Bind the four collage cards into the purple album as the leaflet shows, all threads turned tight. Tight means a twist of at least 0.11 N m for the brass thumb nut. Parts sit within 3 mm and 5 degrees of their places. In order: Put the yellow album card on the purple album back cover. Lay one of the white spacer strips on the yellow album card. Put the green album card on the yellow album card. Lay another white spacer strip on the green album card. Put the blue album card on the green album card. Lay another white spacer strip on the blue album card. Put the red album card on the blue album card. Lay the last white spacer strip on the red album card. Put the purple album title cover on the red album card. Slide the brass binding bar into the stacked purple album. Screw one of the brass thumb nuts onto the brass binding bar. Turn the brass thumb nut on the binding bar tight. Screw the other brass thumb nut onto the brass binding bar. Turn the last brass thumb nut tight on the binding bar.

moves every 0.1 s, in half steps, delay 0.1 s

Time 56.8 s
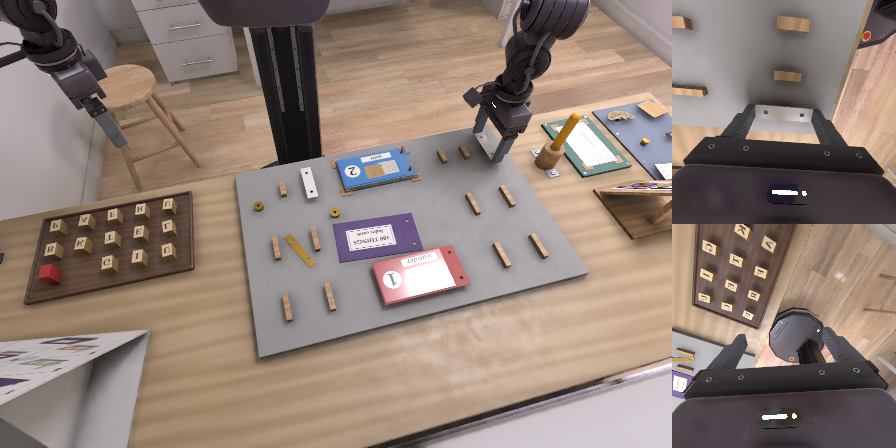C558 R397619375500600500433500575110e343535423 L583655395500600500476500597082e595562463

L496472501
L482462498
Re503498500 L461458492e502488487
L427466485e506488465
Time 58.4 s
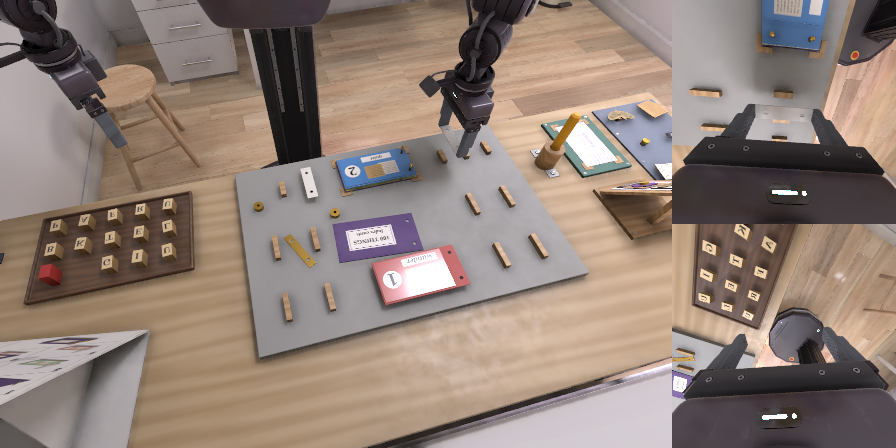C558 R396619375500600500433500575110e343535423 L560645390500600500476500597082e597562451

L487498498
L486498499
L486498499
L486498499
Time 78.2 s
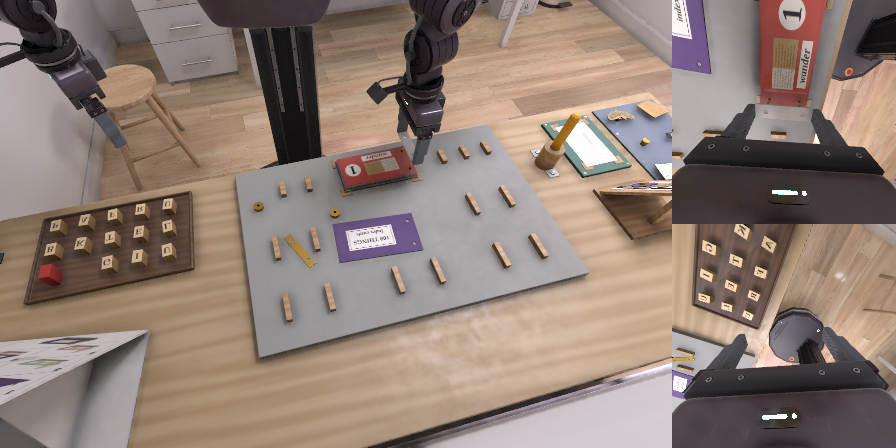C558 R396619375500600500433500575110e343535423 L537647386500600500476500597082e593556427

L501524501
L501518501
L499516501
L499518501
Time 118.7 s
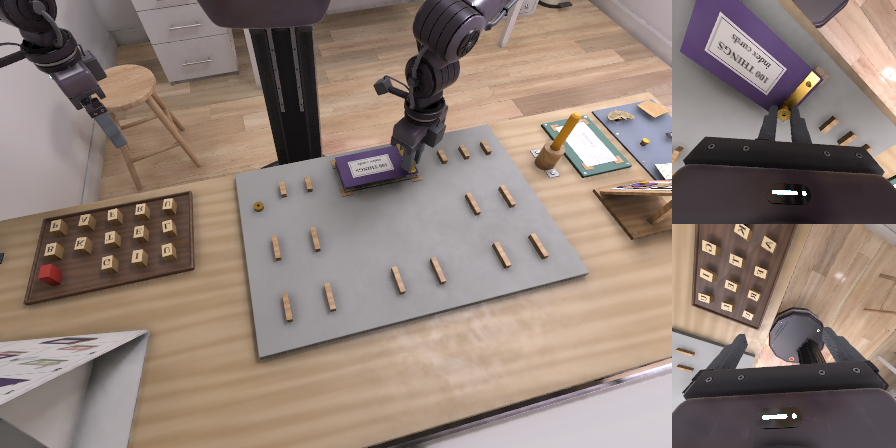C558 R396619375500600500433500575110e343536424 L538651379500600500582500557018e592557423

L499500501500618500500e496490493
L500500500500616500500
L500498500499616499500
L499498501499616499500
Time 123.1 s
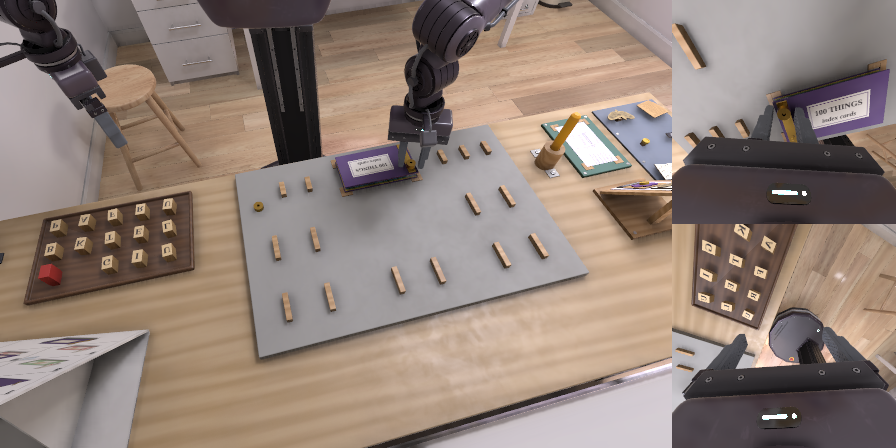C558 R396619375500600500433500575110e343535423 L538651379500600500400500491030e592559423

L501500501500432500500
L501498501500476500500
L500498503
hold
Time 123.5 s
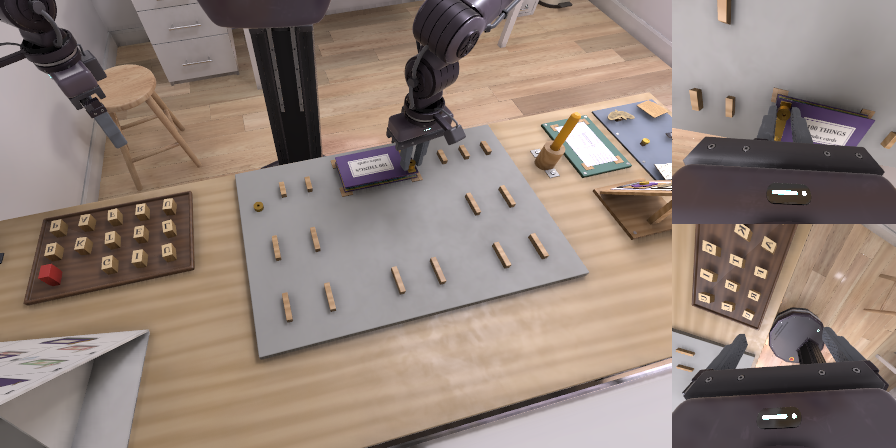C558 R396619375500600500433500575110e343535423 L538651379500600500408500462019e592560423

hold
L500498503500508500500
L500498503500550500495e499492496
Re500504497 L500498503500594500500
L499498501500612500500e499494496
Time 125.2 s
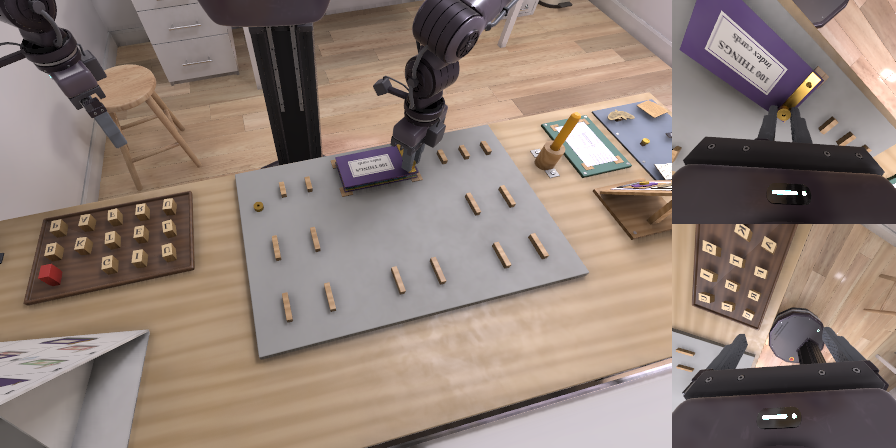C558 R396619375500600500433500575110e343535423 L538651379500600500581500558019e592557422

L499498501499618501500e497492497
L499498501500618500500
L499498501500616500500
L499498501500616500500
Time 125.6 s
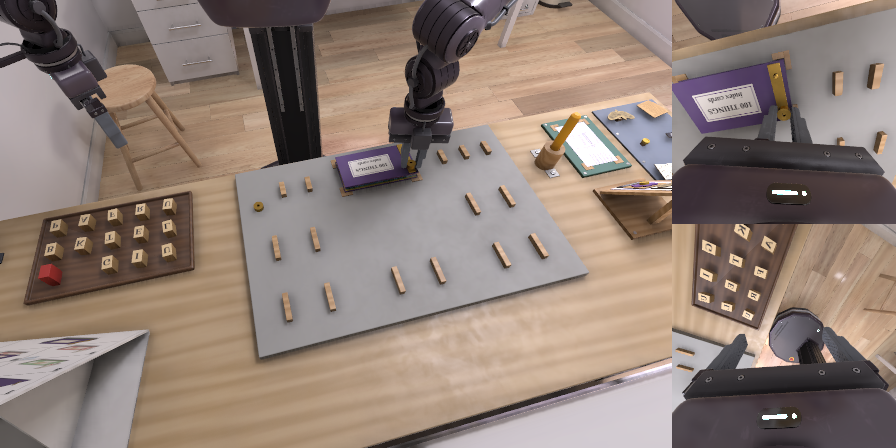C558 R396619375500600500433500575110e343535423 L538651379500600500597500474019e592556422

L499498501500618500500e499492496
L499498501500618500500
L499498501500616500500
L499498501499616501500
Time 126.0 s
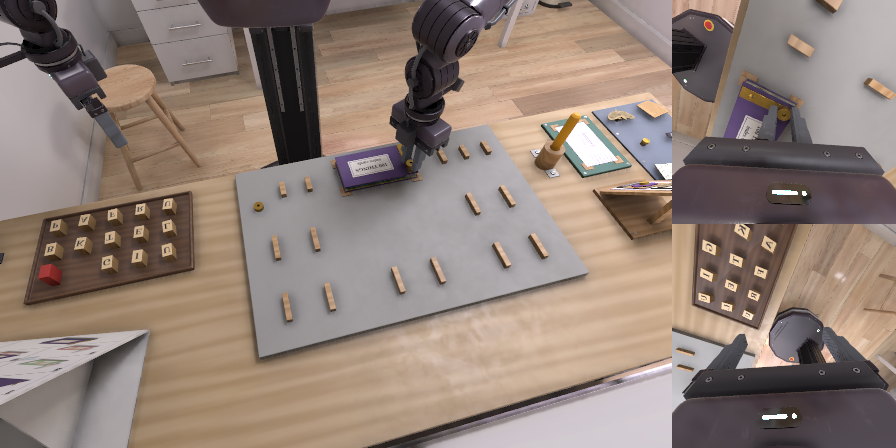C558 R397619375500600500433500575110e343535423 L538651379500600500551500414019e592555422

L499498501499618501500e497492500
L499498501500618500500
L499498501499608499511
L499498501500568500500
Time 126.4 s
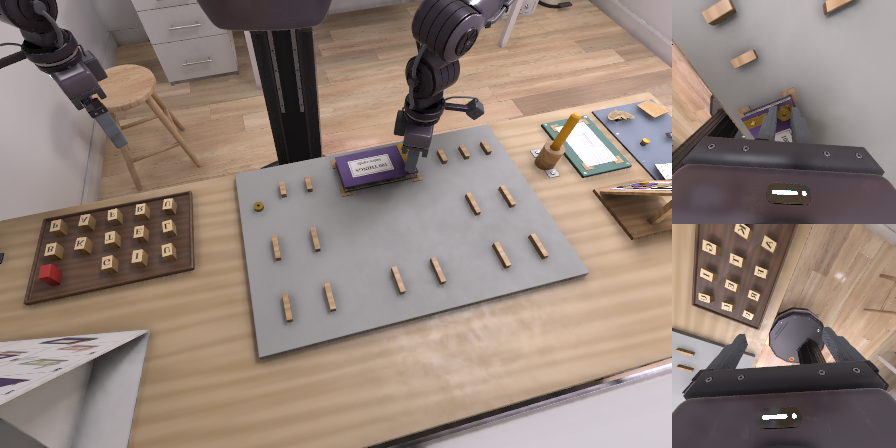C558 R396619375500600500433500575110e343536424 L538651379500600500456500410019e591554422

L499498501500524500500
hold
L500498503
hold
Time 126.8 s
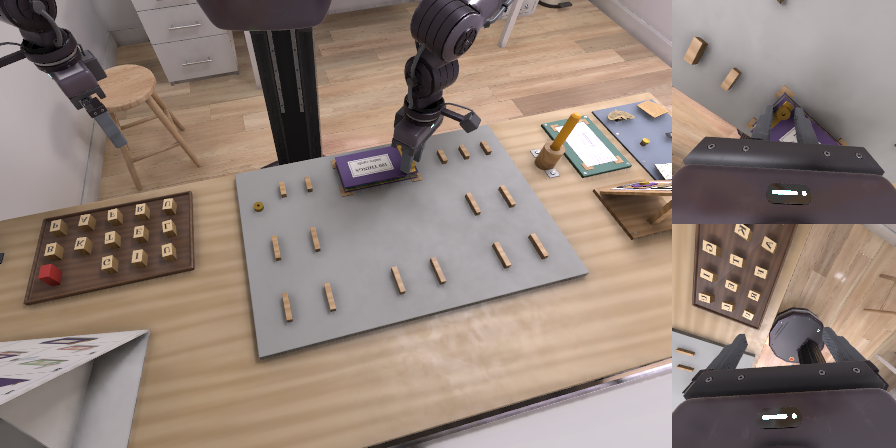C558 R396619375500600500433500575110e343536424 L538651379500600500439500421030e591554422

hold
hold
L501500501500450500500
L501500501500402500500e499498496
L500498503500386500500
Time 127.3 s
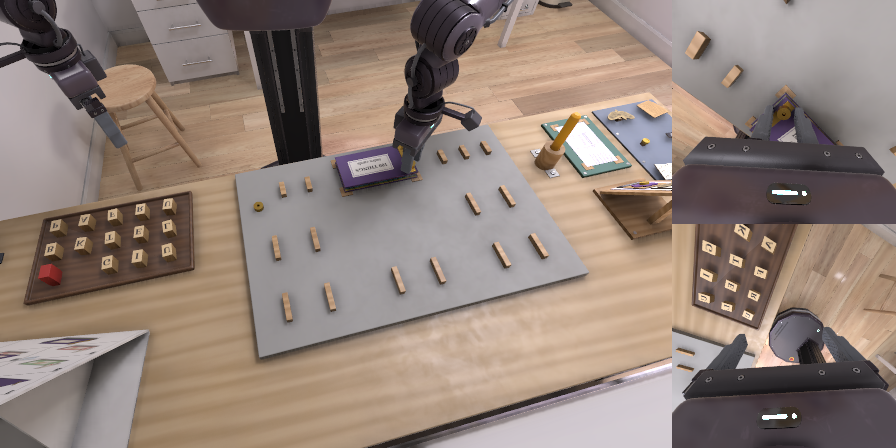C558 R396619375500600500433500575110e343536423 L538651379500600500461500408030e591554422

L499498501499384501500
L500500503499382501500
L500500503500384500500e499502496
L499498501500384500500
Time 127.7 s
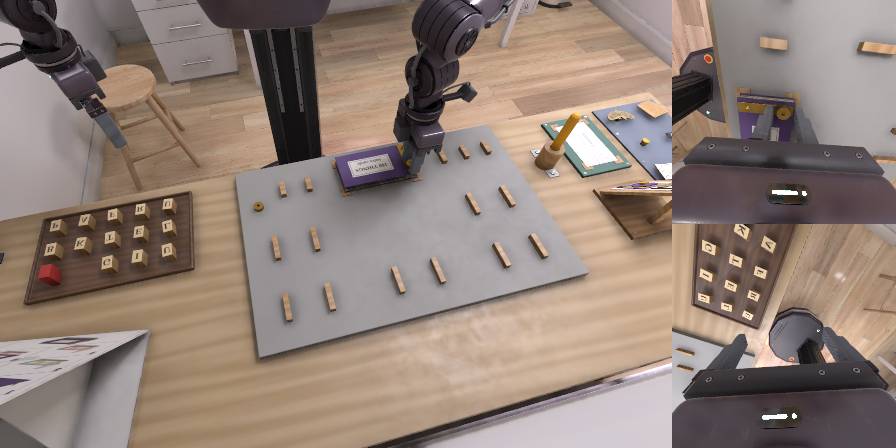C558 R396619375500600501433500575110e343535423 L538651379500600500546500411030e592556422

L499498501500382500500
L500500503500384500500
L501500501500384500500e500498497
L501498501500384500500
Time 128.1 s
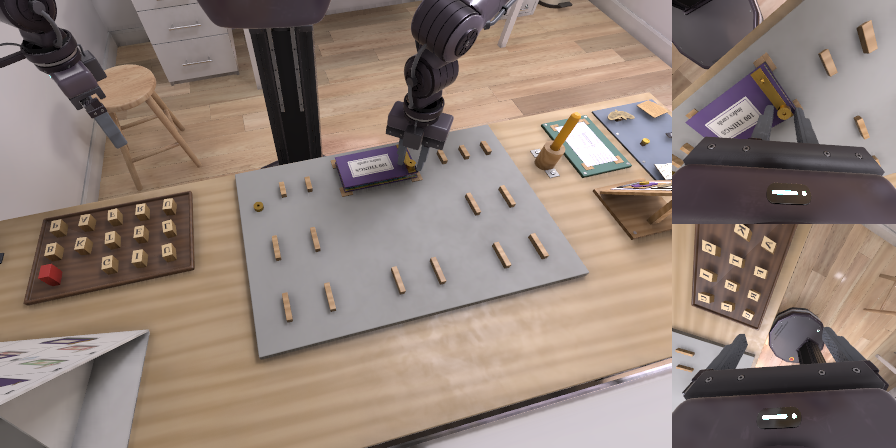C558 R396619375500600501433500575110e343535423 L538651379500600500595500469030e592557422

L499498501500384500500
L500500503500382500500
L501498501499382501500e499500501
L500498503500384500500
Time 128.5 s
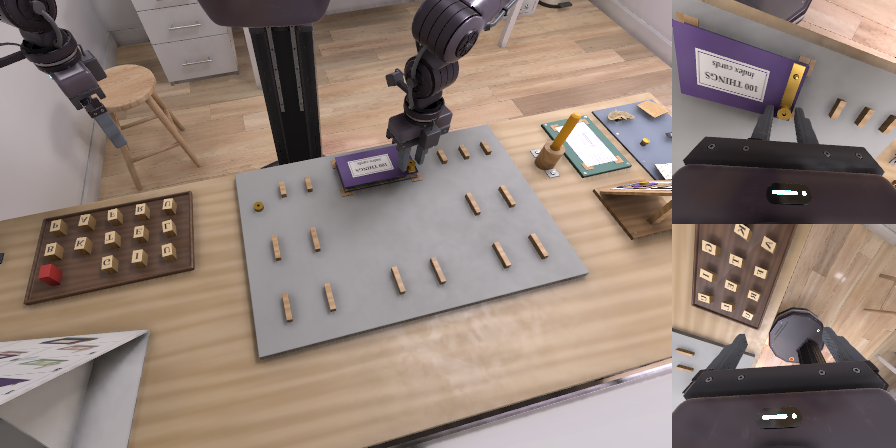C558 R396619375500600500433500575110e343535423 L538651379500600500584500554030e592557422

L499498501500384500500
L500500503500384500500
L501500501500384500500
L500498503500384500500e499500496
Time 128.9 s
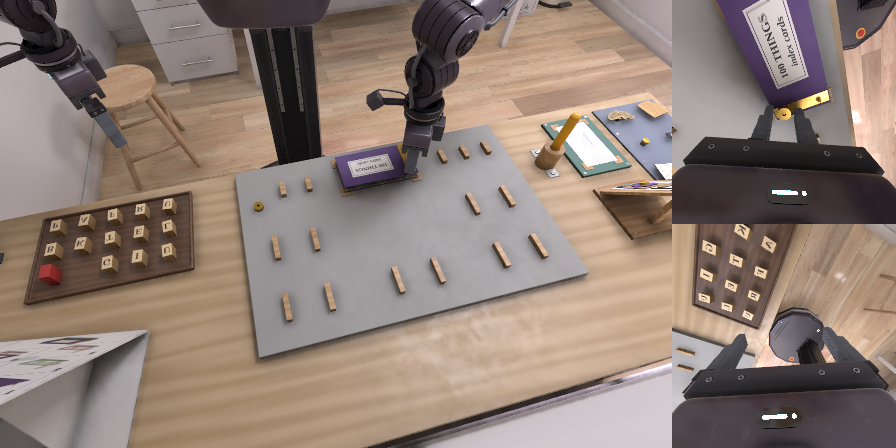C558 R396619375500600500433500575110e343535423 L538651379500600500512500599030e592558423

Re502500496 L499498501500382500500
L499500501500382500500e500500497
L500500503500384500500
L500498500499384501500
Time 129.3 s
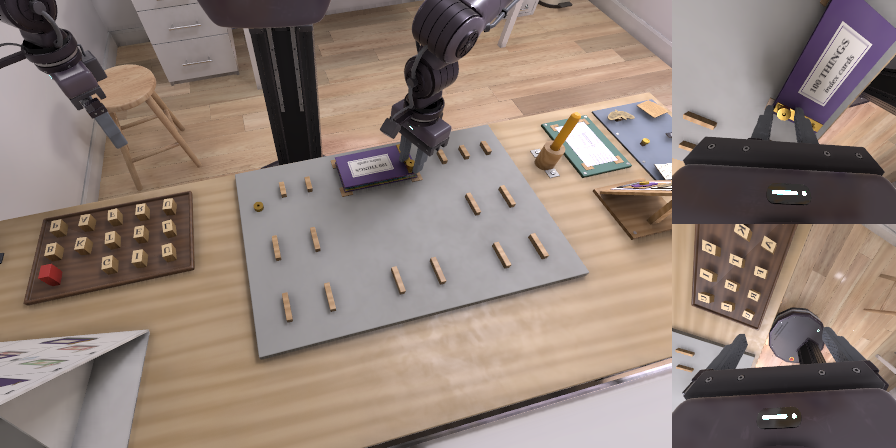C558 R396619375500600500433500575110e343535423 L538651379500600500423500564030e592559423

L500500503501384501500
L500498503501384501500e499500499
L500498503500392500485
L499498501500432500500
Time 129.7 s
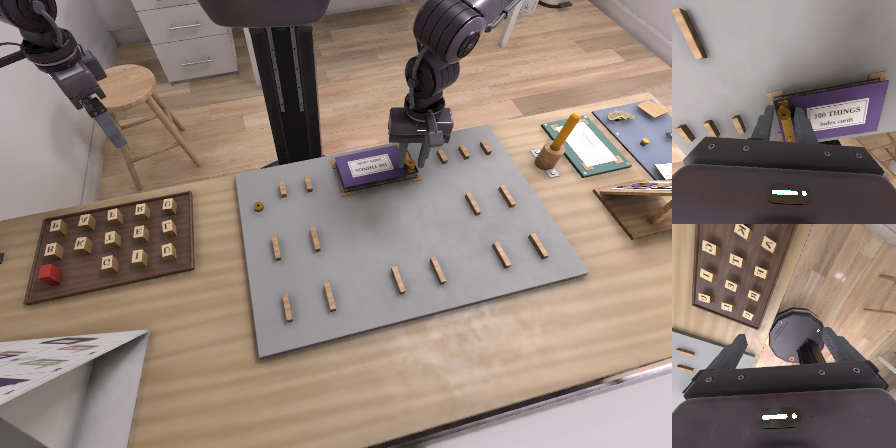C558 R396619375500600500433500575110e343535423 L538651379500600500400500492030e592560423

L499500501500476500500
hold
hold
hold
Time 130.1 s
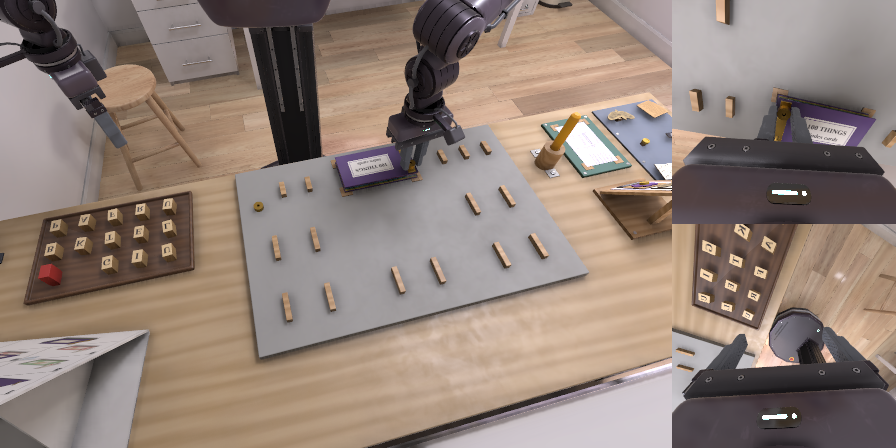C558 R396619375500600500433500575110e343535423 L538651379500600500407500463019e592560423

L500498503500508500500
L500498503500550500495
L500498503500594500500e497496497
L500498503500612500500
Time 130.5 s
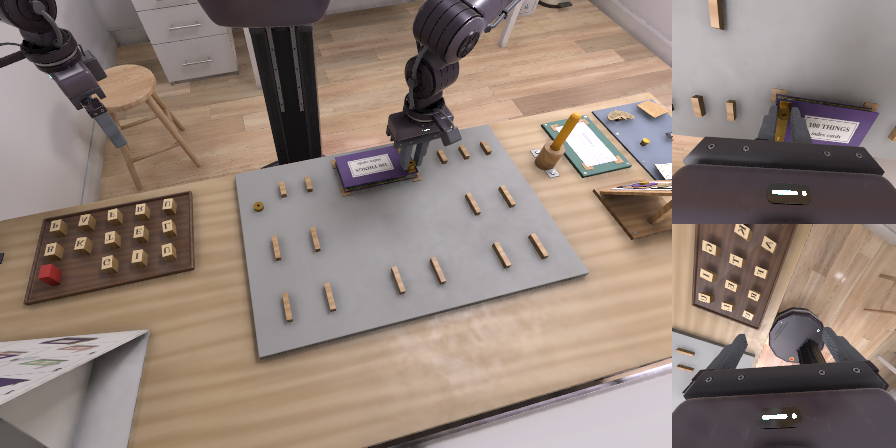C558 R396619375500600500433500575110e343536423 L538651379500600500401500488019e592559423

L499498501500616500500
L500498500499616501500e499492499
Re503490494 L501498501499616501500
L500498503499616499500
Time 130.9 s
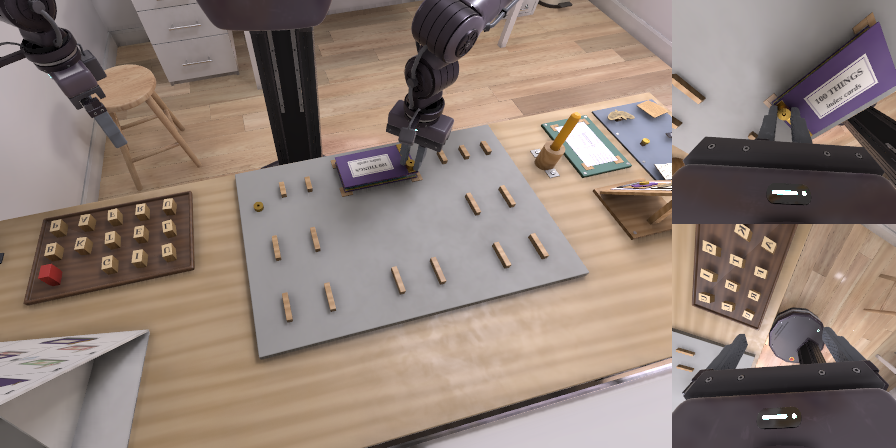C558 R396619375500600500433500575110e343536423 L538651379499600500427500569019e592558423

L500500503499618499500
L499500501500618500500
L499498501500616500500
L500498500500616500500
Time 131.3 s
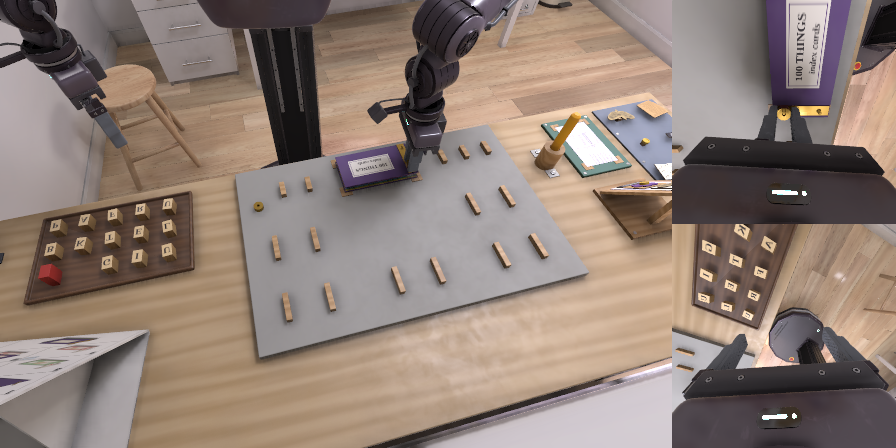C558 R396619375500600501433500575110e343535423 L538651379500600500496500600019e592558423

L500498503500618500500
L500498503500618500500e499490496
L500498503500616500500
L499498501499616499500
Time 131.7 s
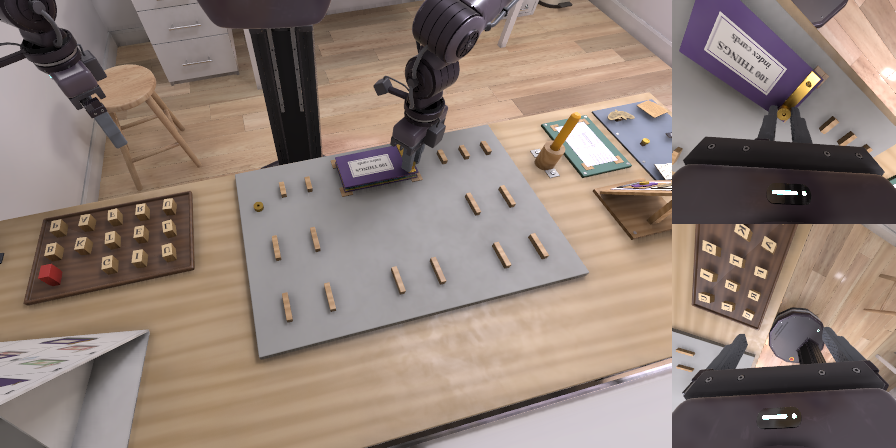C558 R396619375500600500433500575110e343535423 L538651379500600500582500557019e592557422

L500498503499618501500
L500498503500618500500e499496499
L499498501500616500500
L499498501500616500500e497492494
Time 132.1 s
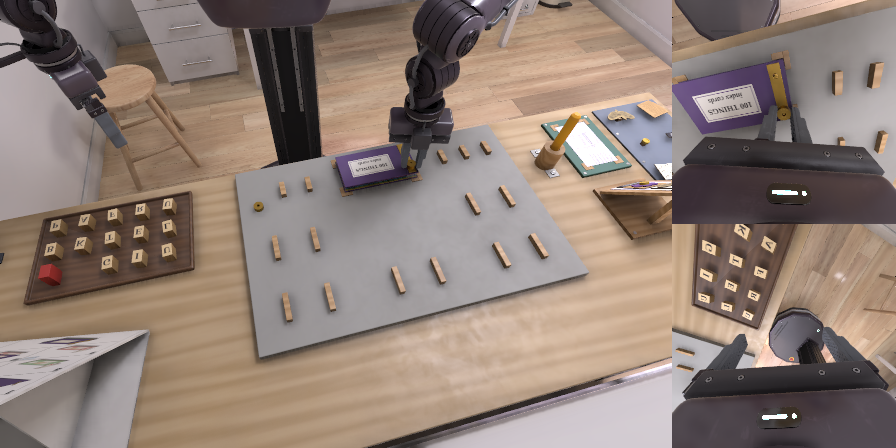C558 R397619375500600500433500575110e343536424 L539651379500600500596500473019e592556422

L499498501500616500500
L499498501500616500500
L500498503499618501500e497494500
L500498503499618501500
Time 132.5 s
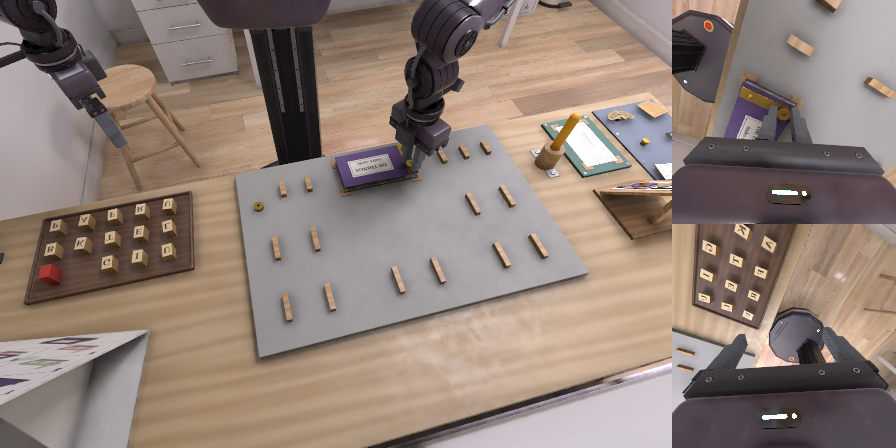C558 R396619375500600500433500575110e343536423 L538651379500600500540500408019e591555422

L499498501500616500500
L499498501500616500500
L499498501500610500511e496490493
L499498501500568500500
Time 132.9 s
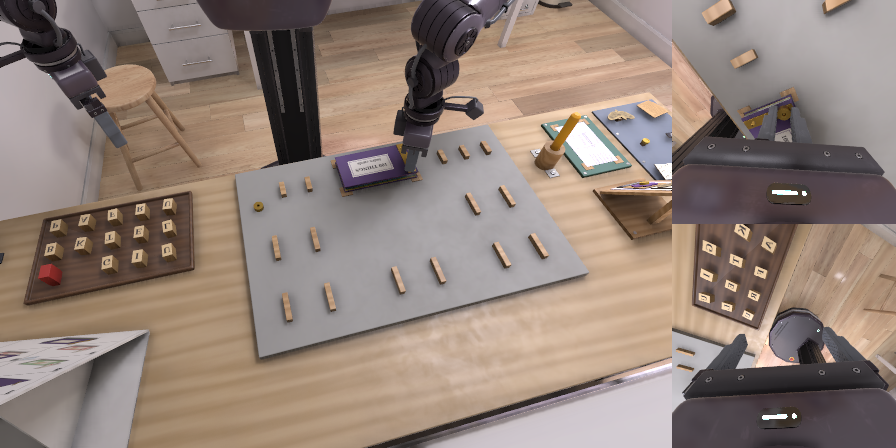C558 R396619375500600500433500575110e343536423 L538651379500600500455500411019e591554422

L499498501500524500500
hold
hold
hold
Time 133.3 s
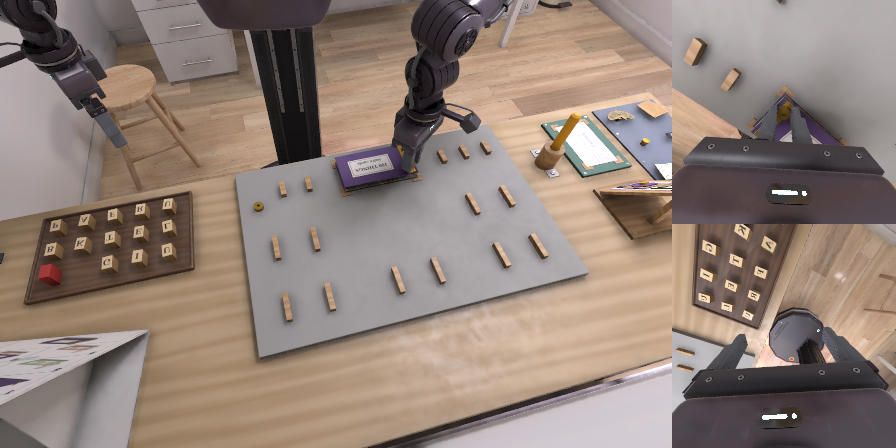C558 R396619375500600500433500575110e343536423 L538651379500600500438500422030e591553421

hold
hold
L503498503499452499500
L501498501499404499500
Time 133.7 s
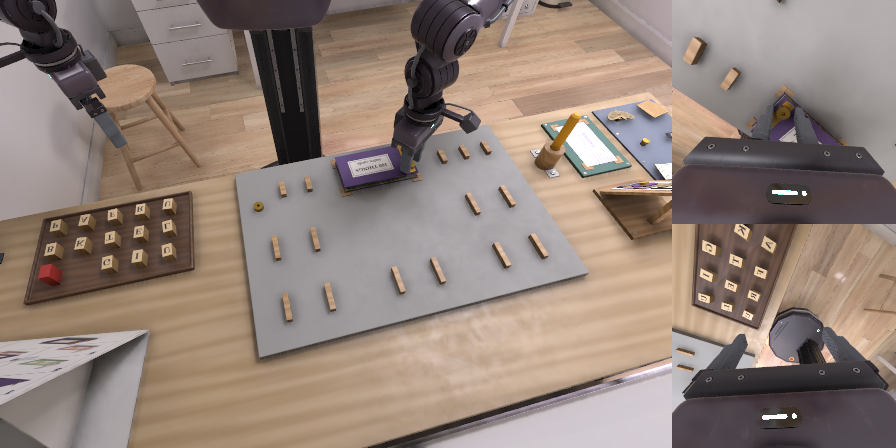C558 R396619375500600500433500575110e343536423 L538651379500600500450500413030e591554422

L501498501500388500500
L500500503499386501500e501504501
L500500503499386501500
L500500503500386500500
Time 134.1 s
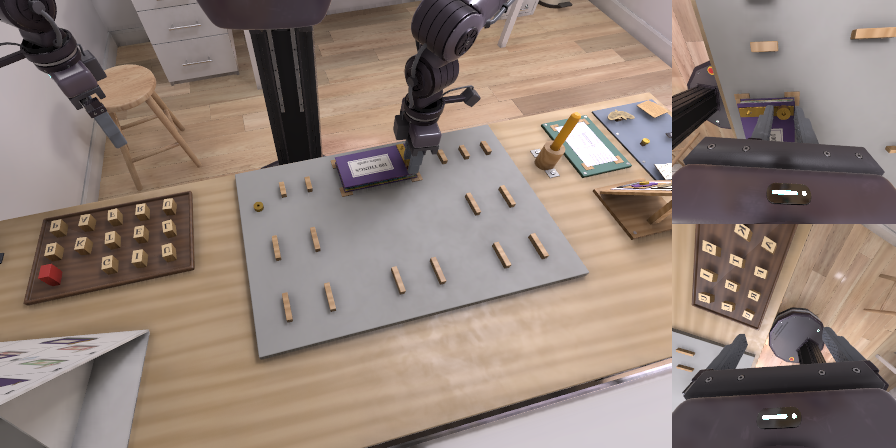C558 R396619375500600500433500575110e343536423 L538651379500600499522499403030e592555422

L500498500500386500500e497500494
L499498501500386500500
L500498503500386500500
L500500503500386500500
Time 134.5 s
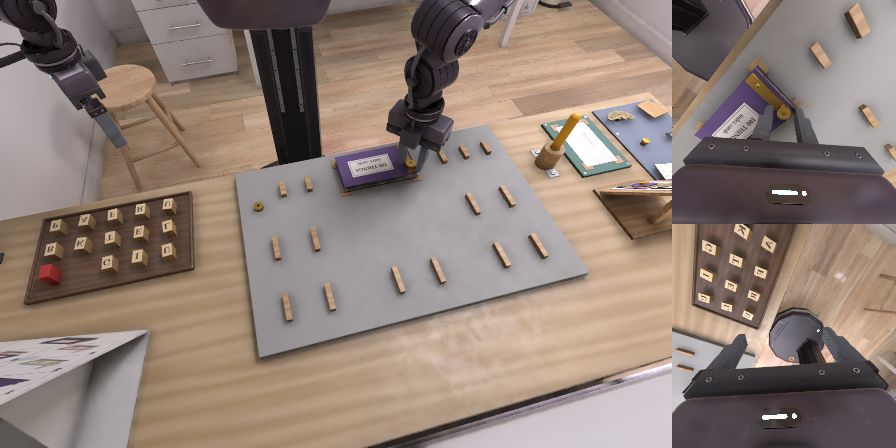C558 R396619375500600500433500575110e343536423 L538651379500600500593500463030e592556422

L501498501499386501500e500498500
L500498503499386501500
L499498501500386500500
L501500501500386500500
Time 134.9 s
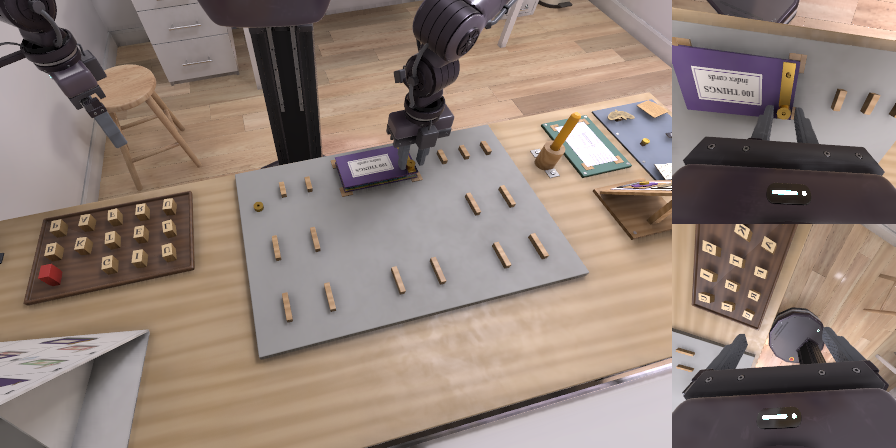C558 R396619375500600500433500575110e343535423 L538651379500600500588500547030e592557423

L500500500500388500500
L500500503500386500500e497498494
Re501502499 L500498503500386500500
L499498501500386500500
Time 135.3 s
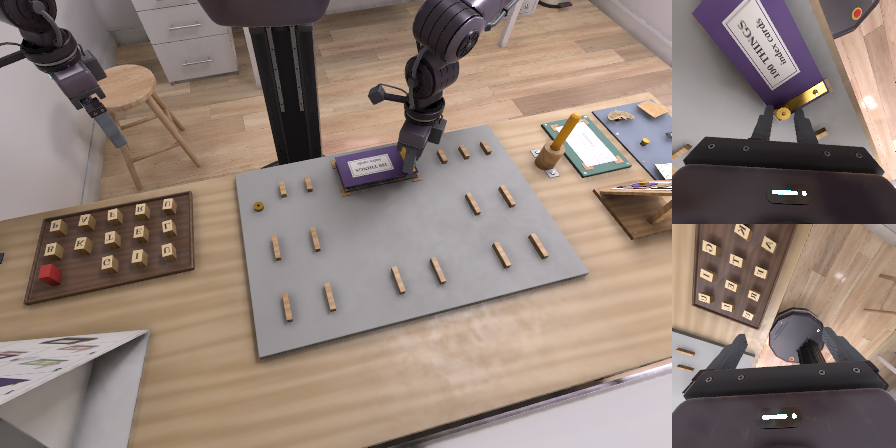C558 R396619375500600500433500575110e343535423 L539651379500600500532500595030e592557423

L500498503500386500500e499504499
L501498501500388500500
L500498500500386500500
L499498501500386500500e502498496
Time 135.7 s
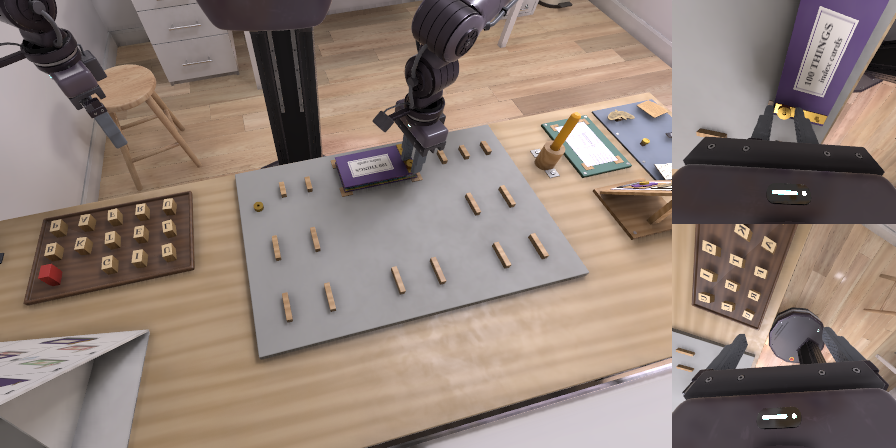C558 R396619375500600500433500575110e343536424 L539651379500600500449500586030e592559423

Re503492494 L500500503499386501500
L500502503499386501500e499502501
L500500503500386500500
L500496500500394500485
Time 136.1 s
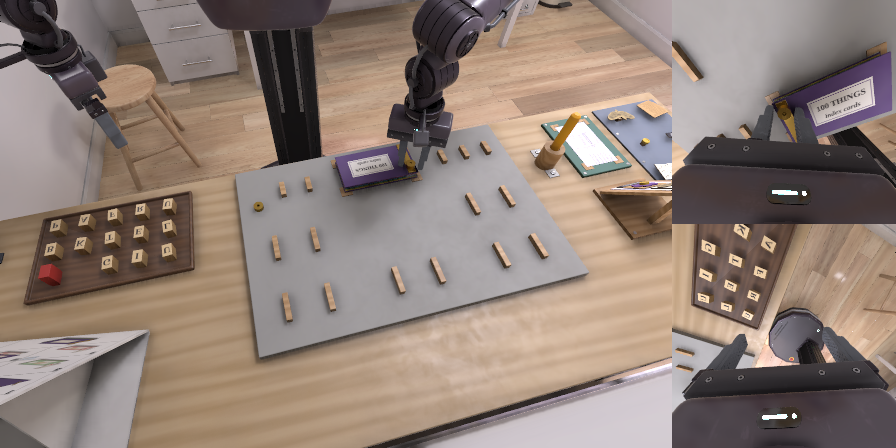C558 R396619375500600500433500575110e343536423 L538651379500600500401500517030e592560424

L500500503501434501500
hold
hold
L500498503499500499500
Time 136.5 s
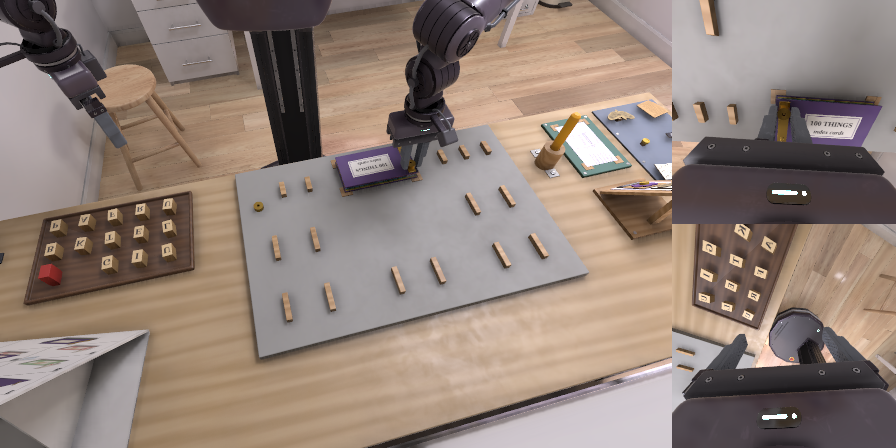C558 R396619375500600500433500575110e343536424 L538651379500600500403500477019e592560424

hold
L499498501500508500495
L499498501500548500500e497492494
L499498501500592500500
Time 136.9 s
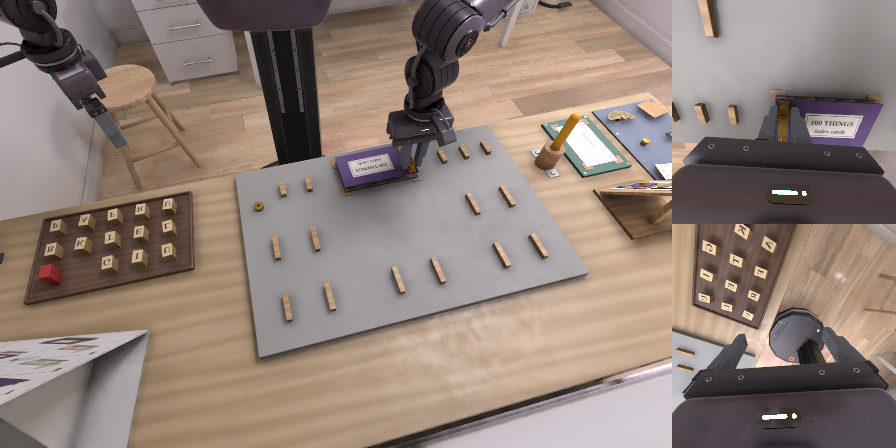C558 R396619375500600500433500575110e343536424 L538651379500600500400500493018e592559423

L501498501500612500500
L501498501500616500500
L500498503500616500500e497492494
L499498501499616499500
